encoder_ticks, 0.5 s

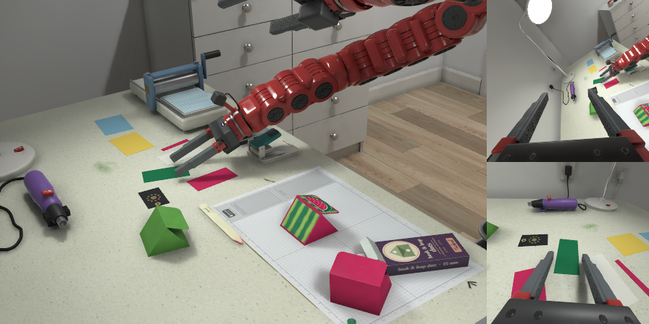R joints -22 4 28 12 -140 6 18, 719 -426 22, 84 -27 -46, -30 -95 0, 56. L joints 27 31 -13 5 67 -29 80, 766 -24 436, 23 -90 -37, -84 0 -54, 80. Torso joints 654. Camera 1177 622 637, -45 -75 -48, -85 53 -4
1802,2096,2369,2186,453,2112,2251,56,2354,2401,1904,2103,2806,1721,2956,80,654

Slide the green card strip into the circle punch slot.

1807,2105,2355,2176,481,2102,2183,56,2354,2401,1904,2103,2806,1721,2956,80,654
